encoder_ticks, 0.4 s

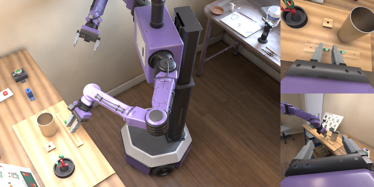R joints 109 73 68 140 40 -5 33, 412 -28 1109, 35 94 -7, 89 -30 35, 94. L joints 94 73 80 124 21 90 55, 538 328 942, 59 25 -77, 39 -92 0, 32. Torso joints 720. Base. Camera 420 1201 2181, -15 -62 -77, -97 22 1
3291,2876,2821,3644,2502,1992,2420,94,3114,2880,2959,3458,2290,3066,2673,32,720,0,0,2048

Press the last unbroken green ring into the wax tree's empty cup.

3291,2877,2821,3644,2502,1992,2420,94,3090,2876,2942,3454,2266,3040,2706,32,720,0,0,2048
